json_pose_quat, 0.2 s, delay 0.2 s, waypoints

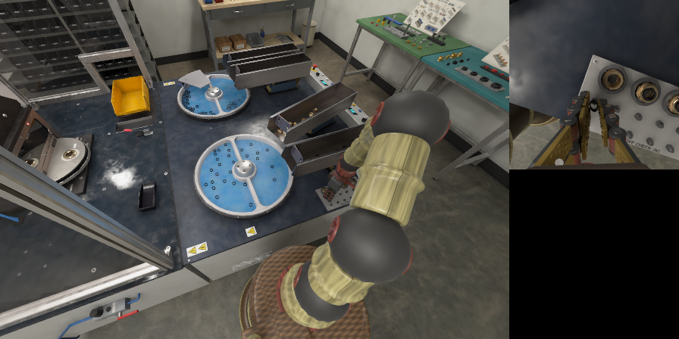R 361 -339 26, 0 1 -100, 39 -92 -1, 12. Base. Camera 44 163 903, 55 -19 -81, -33 -94 0
{"arm": {"position": [0.361, -0.339, 0.026], "rotation": [0.003, -0.980, -0.201, 0.001], "gripper": 0.012}, "base": [0.000, 0.000, 0.000]}

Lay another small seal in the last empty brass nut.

{"arm": {"position": [0.362, -0.338, 0.025], "rotation": [0.005, -0.980, -0.201, 0.002], "gripper": 0.010}, "base": [-0.001, 0.000, 0.000]}
